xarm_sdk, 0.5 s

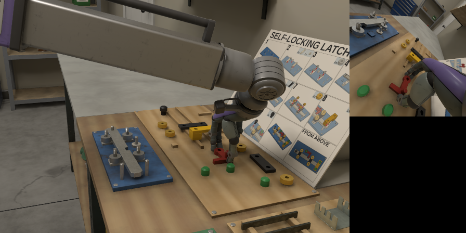R 450 608 15, 0 0 -100, -90 43 0, 51, tips 16 12 122, 24 78 123, 6 78 123, -8 30 71, -16 30 61. Base. Camera 872 -12 376, -64 68 -35, 72 69 3
arm.set_servo_cartesian([449.9, 607.6, 15.1, -179.9, 0.2, -115.6])
arm.set_gripper_position(466)
arm.move_thumb(15.5, 12.1, 122.4)
arm.move_index(23.6, 78.3, 122.8)
arm.move_middle(6.0, 78.1, 123.1)
arm.move_ring(-8.2, 29.7, 71.0)
arm.move_little(-16.3, 30.5, 61.5)
base.move(0.0, 0.0, 0.0)

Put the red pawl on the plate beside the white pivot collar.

arm.set_servo_cartesian([430.0, 592.6, 63.7, -180.4, 0.2, -115.6])
arm.set_gripper_position(331)
arm.move_thumb(15.6, 24.7, 120.2)
arm.move_index(22.8, 71.0, 122.1)
arm.move_middle(6.0, 70.7, 121.8)
arm.move_ring(-8.1, 28.4, 64.5)
arm.move_little(-16.5, 31.0, 57.7)
base.move(-0.1, 0.0, 0.0)
